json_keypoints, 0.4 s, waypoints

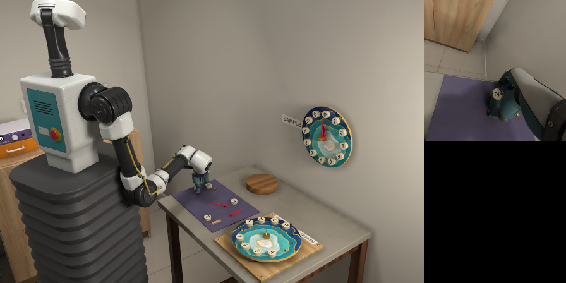R 440 -186 800, 0 1 -100, 78 62 1, 12, tips 17 27 106, 18 64 107, 6 44 72, -10 40 64, -21 40 57. Base. Camera -828 -1084 1729, 77 49 -41, 53 -85 -4
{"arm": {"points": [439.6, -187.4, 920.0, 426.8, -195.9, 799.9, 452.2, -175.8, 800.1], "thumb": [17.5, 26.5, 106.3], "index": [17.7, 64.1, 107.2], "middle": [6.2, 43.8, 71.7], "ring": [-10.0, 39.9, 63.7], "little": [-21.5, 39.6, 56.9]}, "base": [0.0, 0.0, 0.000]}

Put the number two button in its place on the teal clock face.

{"arm": {"points": [430.1, -216.6, 946.1, 420.6, -220.3, 826.1, 438.2, -210.9, 826.1], "thumb": [17.6, 31.2, 104.5], "index": [18.7, 58.4, 104.7], "middle": [6.2, 43.8, 67.1], "ring": [-10.0, 39.9, 59.3], "little": [-20.4, 40.8, 53.9]}}
